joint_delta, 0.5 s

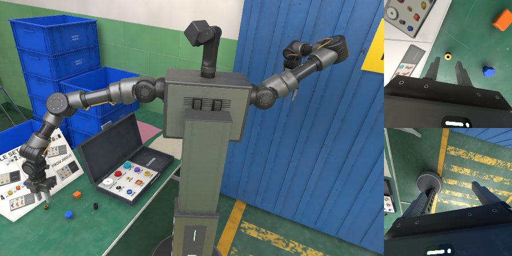R joints -11 126 12 120 -69 29 133, 374 -492 1299, 0 0 -100, -1 -100 0, 110. L joints -8 80 -118 63 37 12 -88, -70 746 867, 0 0 -100, -22 -97 0, 38. Torso joints 932. Base. Camera -997 122 1845, 87 -6 -50, -3 -100 8

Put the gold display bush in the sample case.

R499500499498500500498500 L471419524383497517549495 B500500500
